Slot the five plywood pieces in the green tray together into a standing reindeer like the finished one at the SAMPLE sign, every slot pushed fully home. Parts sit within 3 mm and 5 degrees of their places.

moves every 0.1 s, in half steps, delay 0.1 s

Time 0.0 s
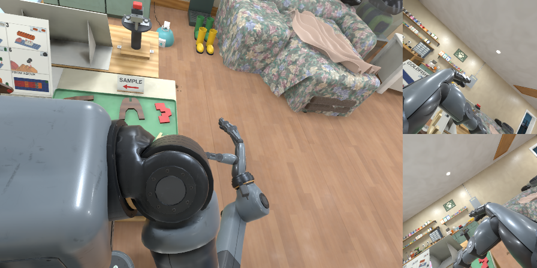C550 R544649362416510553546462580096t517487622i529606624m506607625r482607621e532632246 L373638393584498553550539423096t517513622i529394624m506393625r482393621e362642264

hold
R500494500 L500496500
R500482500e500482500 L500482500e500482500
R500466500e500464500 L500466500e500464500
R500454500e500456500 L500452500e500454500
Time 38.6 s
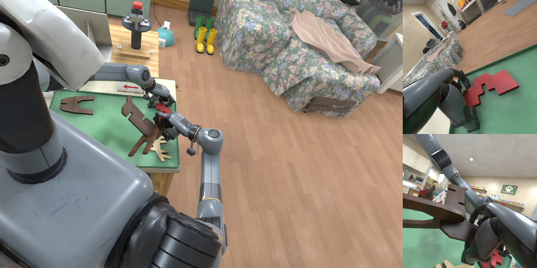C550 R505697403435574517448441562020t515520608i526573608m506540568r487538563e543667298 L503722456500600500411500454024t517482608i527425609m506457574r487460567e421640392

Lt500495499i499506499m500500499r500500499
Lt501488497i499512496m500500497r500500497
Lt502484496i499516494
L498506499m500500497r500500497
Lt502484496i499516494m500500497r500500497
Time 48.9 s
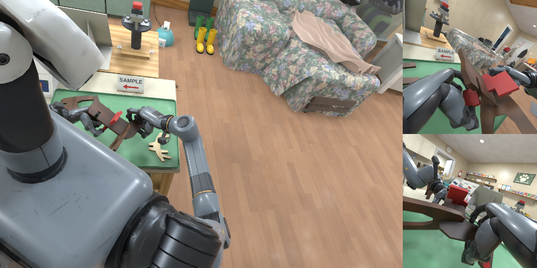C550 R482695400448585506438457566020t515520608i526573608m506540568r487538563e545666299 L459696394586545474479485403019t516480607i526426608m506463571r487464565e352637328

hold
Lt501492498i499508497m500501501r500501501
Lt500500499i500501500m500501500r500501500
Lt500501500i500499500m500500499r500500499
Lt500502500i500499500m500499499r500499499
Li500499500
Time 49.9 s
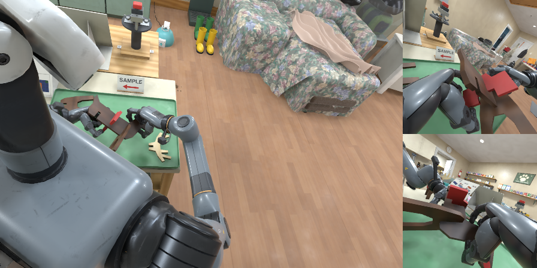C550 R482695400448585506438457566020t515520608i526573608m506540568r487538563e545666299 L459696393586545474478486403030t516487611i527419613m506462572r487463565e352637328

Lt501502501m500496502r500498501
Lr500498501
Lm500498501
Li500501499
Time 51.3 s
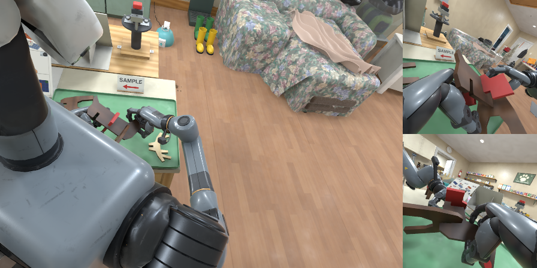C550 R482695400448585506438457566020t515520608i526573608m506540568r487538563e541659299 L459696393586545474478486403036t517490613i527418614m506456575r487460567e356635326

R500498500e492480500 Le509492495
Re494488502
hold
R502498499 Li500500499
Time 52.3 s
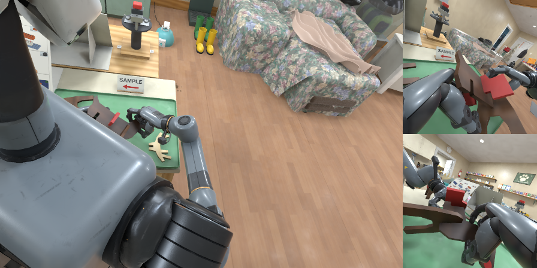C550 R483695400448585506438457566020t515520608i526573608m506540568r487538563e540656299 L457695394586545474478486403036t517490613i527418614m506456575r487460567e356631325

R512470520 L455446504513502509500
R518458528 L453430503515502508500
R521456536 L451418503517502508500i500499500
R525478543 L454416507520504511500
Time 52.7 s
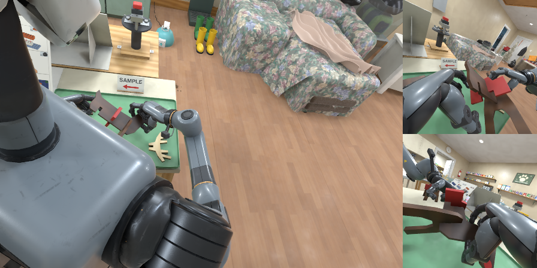C550 R485688405448585506438457566020t515520608i526573608m506540568r487538563e542652305 L446682395582552478478494403035t517490613i527419614m506456575r487460567e349617321

R529504550 L459422508524508512500
R525526545 L467438507531518514500
R518536532 L475452507537526519500
R512534521 L481460507539530520500e497486497
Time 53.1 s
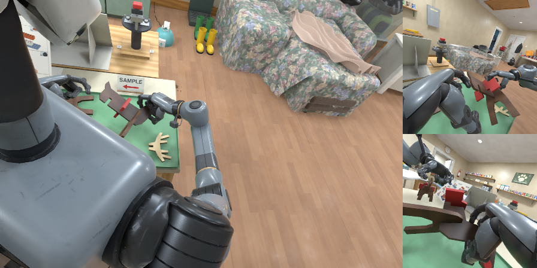C550 R491691414447585506438457566020t515520608i526573608m506540568r487538563e539648314 L437667397574565483468511406036t517490613i527418614m506456575r487460567e346606317

R509522516 L484466509537532519500
R507510509 L484472509535532519500
L486474508535532521500
L486478510535534521500
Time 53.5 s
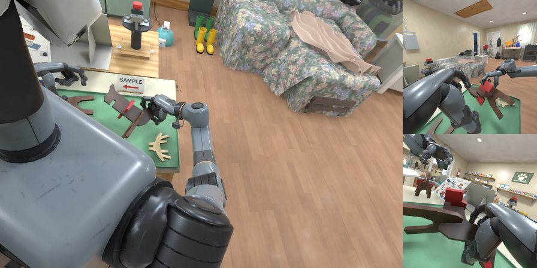C550 R492695417448585506438457566020t515520608i526573608m506540568r487538563e537646317 L433661400559580488445529422036t517490613i527418614m506456575r487460567e345604318

L487482512533536522500e499500517
L489486512531536522500e501510518
L489490513529536523500e501506525
L489492513527536523500
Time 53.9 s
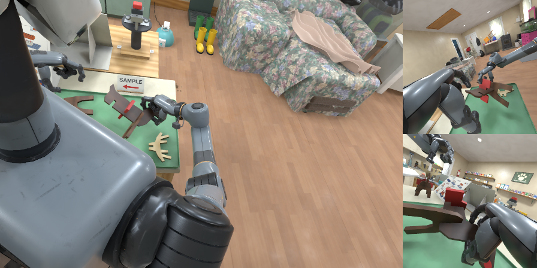C550 R492695417448585506438457566020t515520608i526573608m506540568r487538563e537646317 L430657403543590496422535449036t517490613i527418614m506456575r487460567e345605323

L493496512526538524500
R500498500 L494500514524538524500
L494502514522540525500
L496506514520540528500
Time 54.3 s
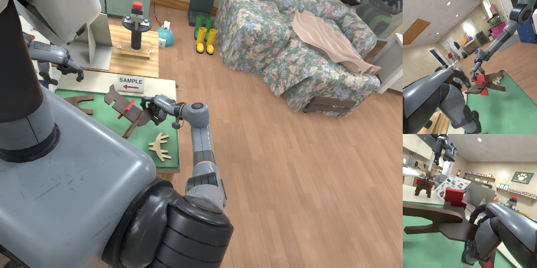C550 R492695417448585506438457566020t515520608i526573608m506540568r487538563e537646317 L428657406526596505406526480036t517490613i527418614m506456575r487460567e345601332

L498510515518540528500
L498512515516540529500
L498512513514538527500
L500508506509524516500
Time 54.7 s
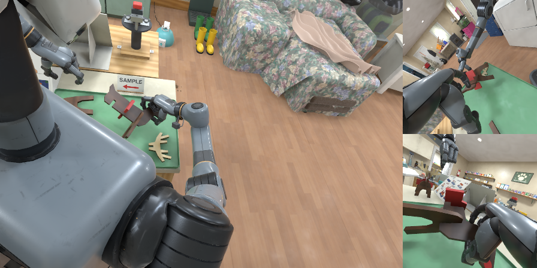C550 R492695417448585506438457566020t515520608i526573608m506540568r487538563e537646317 L427660409508599513401506513036t517490613i527418614m506456575r487460567e348594345

hold
hold
L498498499500500500500
hold
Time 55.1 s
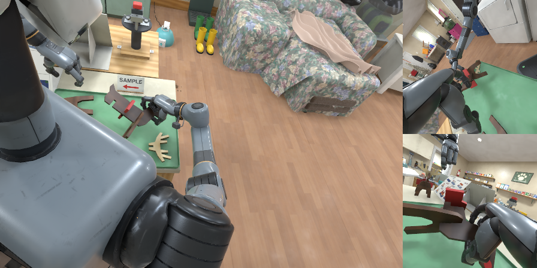C550 R492695417448585506438457566020t515520608i526573608m506540568r487538563e537646317 L426660410504599515402501520036t517490613i527418614m506456575r487460567e348593346

hold
L502508506506518513500
L501518510513536523500
L502524514518542526500
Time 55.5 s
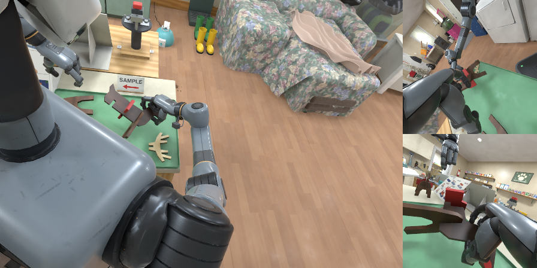C550 R492695417448585506438457566020t515520608i526573608m506540568r487538563e537646317 L426662411500598518404494529036t517490613i527418614m506456575r487460567e350589351

L500530515521540523500
L497540520529538513500
L494554523532534501500
L493568527528526490500e495550497
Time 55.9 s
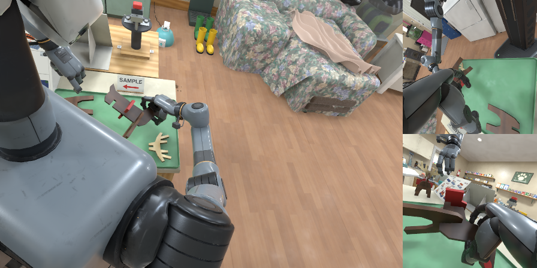C550 R493695417448585506438457566020t515520608i526573608m506540568r487538563e537646317 L426670416495593537419475552036t517490613i527418614m506456575r487460567e353585358

L494578531522518481500
L496572530504516484500
L499560525489518491500
L502550522481522499500
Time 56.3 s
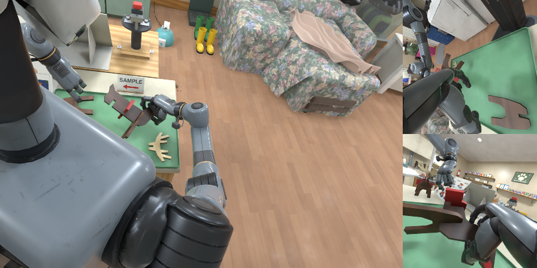C550 R492695417448585506438457566020t515520608i526573608m506540568r487538563e537646317 L425685422510589545425477562036t517490613i527418614m506456575r487460567e354603359

L503548518478524504500
L503546518476528509500
L503548518475530513500
L505548519476530517500
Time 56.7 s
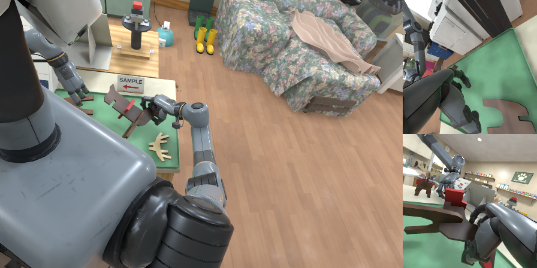C550 R492695417448585506438457566020t515520608i526573608m506540568r487538563e537646317 L426696426515595527440487579036t517490613i527418614m506456575r487460567e365616370

L507546517474530520500
L506538513476526519500
L505530509482522516500
L504522505485518513500
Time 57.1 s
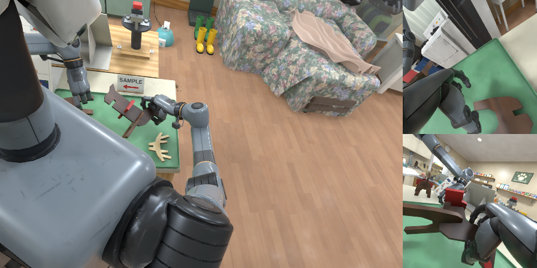C550 R492695417448585506438457566020t515520608i526573608m506540568r487538563e537646317 L427706429506600507460496591036t517490613i527418614m506456575r487460567e382624381

L502516501489514512500
L501508502494508508500
hold
hold
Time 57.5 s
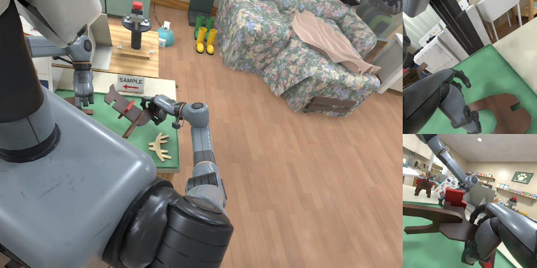C550 R492695417448585506438457566020t515520608i526573608m506540568r487538563e537646317 L427708429500600500468500595036t517490613i527418614m506456575r487460567e388625385

L499500498
hold
hold
hold
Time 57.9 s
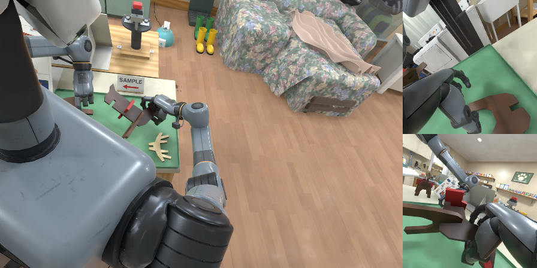C550 R492695417448585506438457566020t515520608i526573608m506540568r487538563e537646317 L427709429500600500468500595036t517490613i527418614m506456575r487460567e388625385

L500518500t500495495i500505495
L499538498499500498500
L501548498t500495496i500505496
L502546499t500499500i500499500
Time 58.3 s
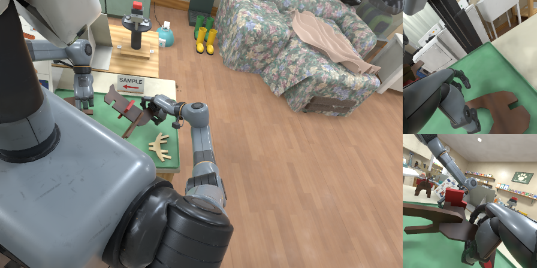C550 R492695417448585506438457566020t515520608i526573608m506540568r487538563e537646317 L427715429501600500468501595028t517485608i527423609m506456575r487460567e392628385

L502536499t500495499i499505499m500500499r500500499
L499524498t500498500i500502500m500500501r500500499
L499518498t500496499i500504499m500500499
L500514500t500501500i500499500m500500501r500500501
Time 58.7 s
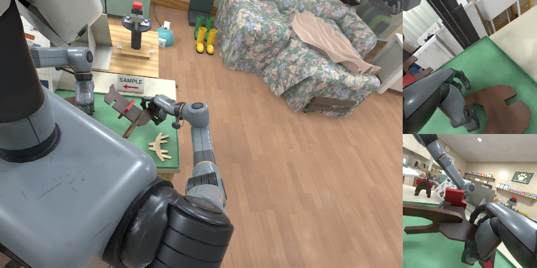C550 R492695417448585506438457566020t515520608i526573608m506540568r487538563e537646317 L427722429500600500468500595023t517481608i526426609m506456575r487460566e396631385

L500512500t500501500i500499500
L500510500i500499500
hold
Li500499501
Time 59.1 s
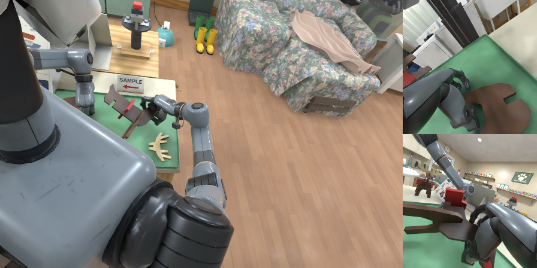C550 R492695417448585506438457566020t515520608i526573608m506540568r487538563e537646317 L427723429500600500468500595023t517481607i526426608m506456575r487460567e398632385

hold
Lt500502501i500499502
Lt500499501i500501502
Lt500496501i500504501
hold
Li500505500
Lt500496500
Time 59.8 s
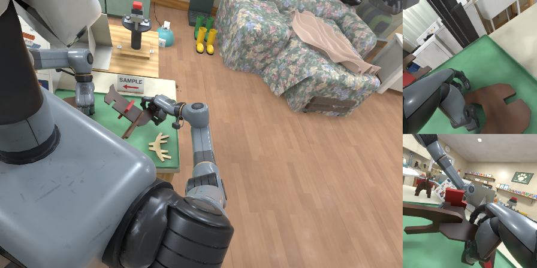C550 R492695417448585506438457566020t515520608i526573608m506540568r487538563e537646317 L427722429500600500468500595021t518480607i526428608m506456575r487460567e398632385

Li500504500
Li500504501
Lt500497501i500504501
Lt500496501i500504501
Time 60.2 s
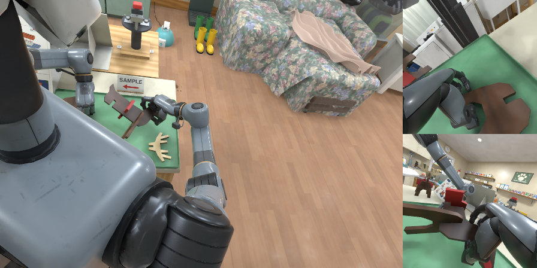C550 R492695417448585506438457566020t515520608i526573608m506540568r487538563e537646317 L427723429500600500468500595018t518478607i526431608m506456575r487460567e398632385

Lt500496500i500505500
hold
Lt500496500i500505500
hold
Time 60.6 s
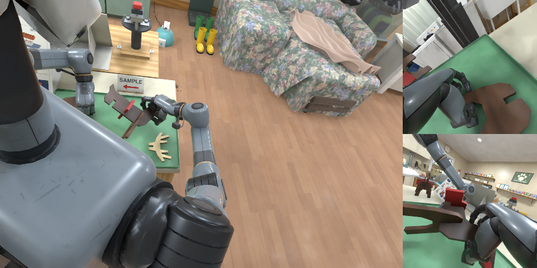C550 R492695417448585506438457566020t515520608i526573608m506540568r487538563e537646317 L427723429500600500468500595013t518475607i526435608m506456575r487460567e398632385

Lt500496500i500504500
Li500505500
Lt500498499i500502499m500500499r500500499
Lt500492498i499508497m500500497r500500497
Lt501486495i499513493
Lt502485495i499515493m500500497r500500497
Lt502485495i499516493m500500497r500500497
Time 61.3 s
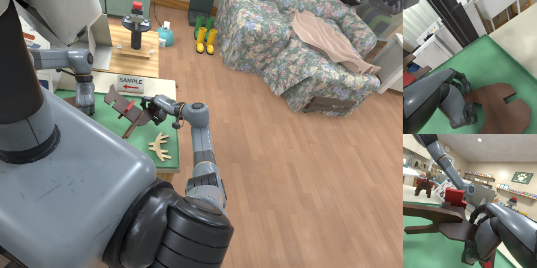C550 R492695417448585506438457566020t515520608i526573608m506540568r487538563e537646317 L427723429500600500468500595009t517473607i525437608m506456573r487460564e398632385

Li499516492m500500497r500500497
Lt502484494m500500497r500500497
Lm500500497r500500497
Lm500504499r500503501
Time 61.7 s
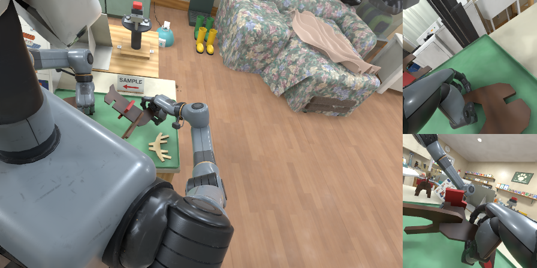C550 R492695417448585506438457566020t515520608i526573608m506540568r487538563e537646317 L427723429500600500468500595009t517472607i525437608m506456569r487460561e398632385

Lr500502502
Lm500503501r500502503
Lm500503502r500502503
Lm500502502
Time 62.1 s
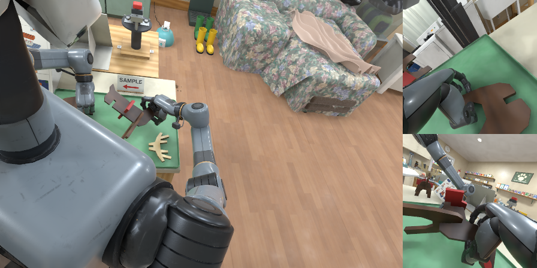C550 R492695417448585506438457566020t515520608i526573608m506540568r487538563e537646317 L427723429500600500468500595007t517472607i525437608m506460569r487462563e398632385

Lm500502502r500502502
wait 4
L498504501
L498500501
L498496501
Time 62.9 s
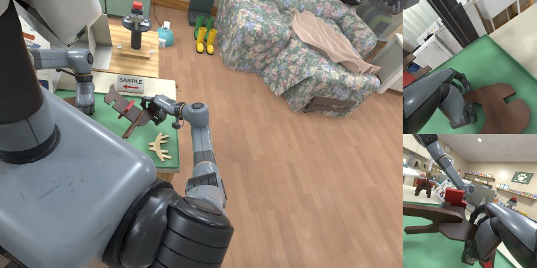C550 R492695417448585506438457566020t515520608i526573608m506540568r487538563e537646317 L427722429500600500468500595006t517472607i525437609m506463571r487465565e397632385

L498490501
L499482498
L501474498
L500464500
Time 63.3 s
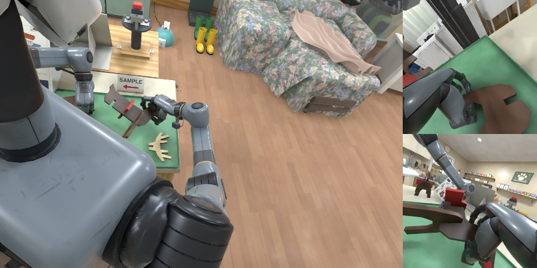C550 R492695417448585506438457566020t515520608i526573608m506540568r487538563e537646317 L427720429500600500468500595006t517472607i525437609m506463571r487465565e394630385

L500456500
L500456500
L500458500
L500474500
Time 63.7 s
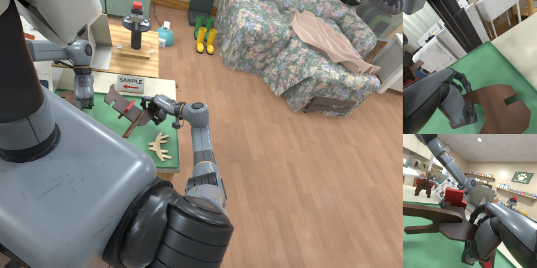C550 R492695417448585506438457566020t515520608i526573608m506540568r487538563e537646317 L427711429500600500468500595006t517472607i525437609m506463571r487465565e389626385

hold
hold
hold
R507500488500504506500 L499494496501508498500
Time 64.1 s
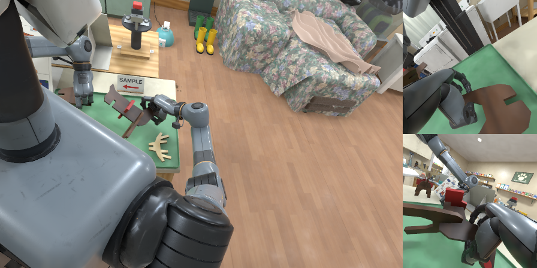C550 R492695417448585506438457566020t515520608i526573608m506540568r487538563e537646317 L427709429500600500468500595006t517472607i525437609m506463571r487465565e388625385

R514502475499510513500 L498490492503516495500
R517504466501516516500 L494484487502522493500
R518502462501518518500 L493482481502526491500
R521504457500520521500 L493480475501532489500
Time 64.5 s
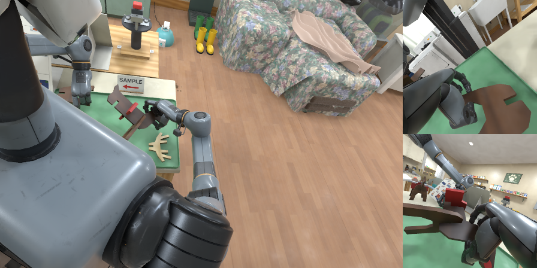C550 R496695411440579512450451572020t515520608i526573608m506540568r487538563e538653306 L426706427506600501483500599006t517472607i525437609m506463571r487465565e385623384

R523506456500522523500 L492476471501538487500
R521506457500520521500e497526432 L492472465502542487500
R520504461499518519500e504516441 L492472459506544486500e459478480
R515504467501514516500e501512452 L496472455508544485500
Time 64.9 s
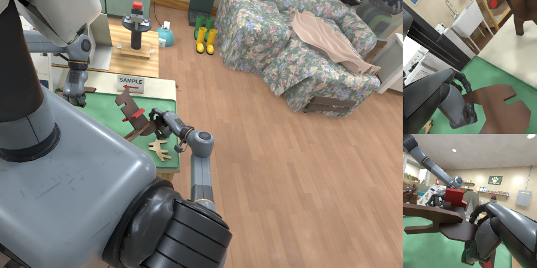C550 R500696402432570522470445578020t515520608i526573608m506540568r487538563e538659291 L425701419516599500514497599006t517472607i525437609m506463571r487465565e377618381

R511504474499510513500e498512463 L495472454506544486500
R504502486500506508500e496506480 L498472455506544486500
L500474454508544485500
L501474454508546485500
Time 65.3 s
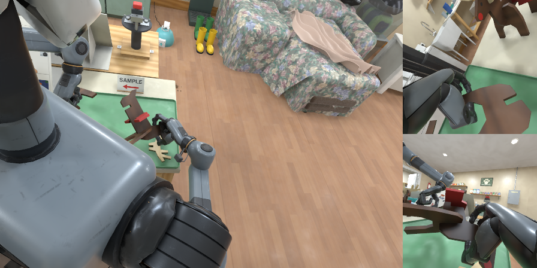C550 R502697399429565526477443579020t515520608i526573608m506540568r487538563e537661286 L425695409527596499545488588006t517472607i525437609m506463571r487465565e369611377

R500498500 L503474451508546485500
L507474452506544486500
L510474454506544486500
L512476455506546484500
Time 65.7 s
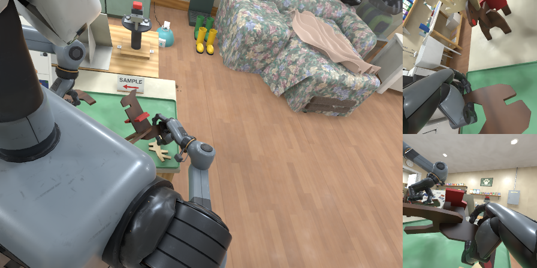C550 R501697399429565526477443579020t515520608i526573608m506540568r487538563e537661286 L426689398537593494570476567006t517472607i525437609m506463571r487465565e363602373

L512478455504546484500
L516480460504544484500
L521482463503544482500
L524482466503544482500
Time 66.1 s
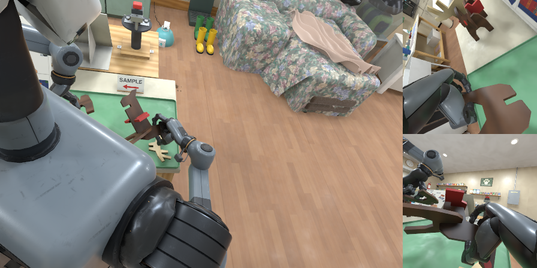C550 R501697399429565526477443579020t515520608i526573608m506540568r487538563e537661286 L430684389545588483585464539006t517472607i525437609m506463571r487465565e361595371

L524484468505544482500
L530488473505542480500
L534490480504542478500
L536494488506542476500
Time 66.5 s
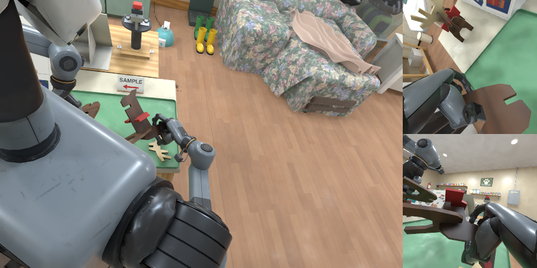C550 R501697399429565526477443579020t515520608i526573608m506540568r487538563e537661286 L437681382550581471586450510006t517472607i525437609m506463571r487465565e360592370

L538498493506540476500
L542500501507538475500
L544502508507536475500
L542506515508532477500
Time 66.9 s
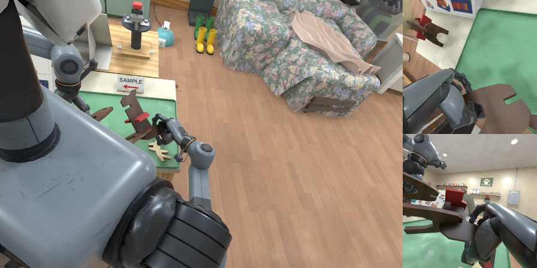C550 R501697399429565526477443579020t515520608i526573608m506540568r487538563e537661286 L445681382555573459574435483006t517472607i525437609m506463571r487465565e361595371

L537508519509526479500
L528508519508522483500
L521508517506518486500
L513504509504510493500
